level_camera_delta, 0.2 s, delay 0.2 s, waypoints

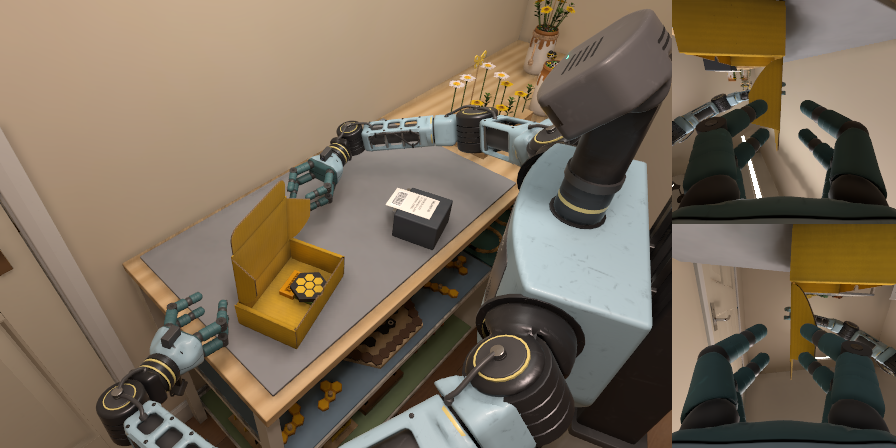R -77 696 831, -53 17 -83, 84 5 -53, 34, tips 19 -25 131, 19 25 131, -19 25 131, -19 -25 131. L -225 694 511, 32 17 93, -95 0 32, 33, tips 18 25 131, 19 -25 131, -19 -25 131, -19 25 131. Base. Camera 846, 0 69 73, 100 0 0

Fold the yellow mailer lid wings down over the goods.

R495501493500500500499t500500500i500500500m500499500r500500500 L510503517500501500501t500500500i500500500m500500500r500500500 B500500500
